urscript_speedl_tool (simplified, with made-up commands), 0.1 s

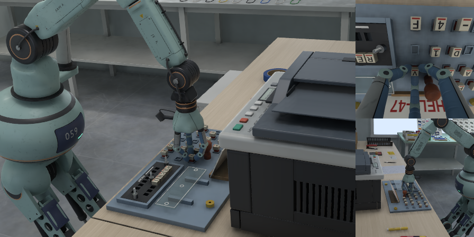R -30 771 1403, 1 100 1, 83 -1 56, 17, tips 0 -16 148, 15 9 148, -14 8 148. Base. Camera 811, -4 42 91, 100 9 0

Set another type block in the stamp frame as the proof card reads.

speedl(in_tool([0.000, 0.000, 0.000, 0.00, 0.00, 0.00]), a=5)
rq_move(253)
set_thumb([0.000, 0.038, -0.024])
set_index([-0.042, -0.031, -0.028])
set_middle([0.045, -0.023, -0.027])
set_base([0.000, 0.000, 0.00])
